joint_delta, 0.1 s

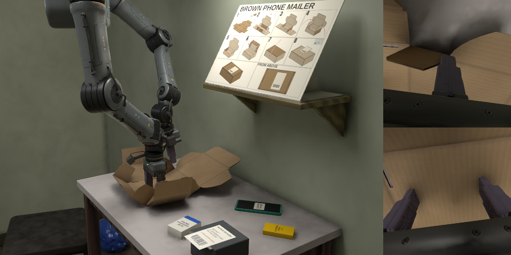R joints 2 13 -59 71 -17 -60 54, 227 -42 15, 0 0 -100, -35 94 0, 94. L joints 52 21 -122 84 -35 -43 73, 316 132 72, 21 6 -98, 94 28 22, 0. Torso joints 738. Base. Camera 140 -1406 616, 16 95 -25, 99 -16 0

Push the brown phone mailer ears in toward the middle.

R505494492475511519497501 L488502498547491423526500 T499 B500500500
